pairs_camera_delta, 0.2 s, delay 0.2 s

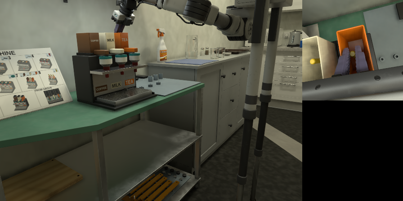R -179 -347 1176, -42 71 57, 63 -22 75, 13. Base. Camera 1103, -3 -96 -27

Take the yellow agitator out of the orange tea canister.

position x=+1 y=+4 z=+3 rotation rx=+0.3 ry=+0.2 rz=-0.5 grip=-12 | base forward=+0 left=+0 turn_left=+0.0
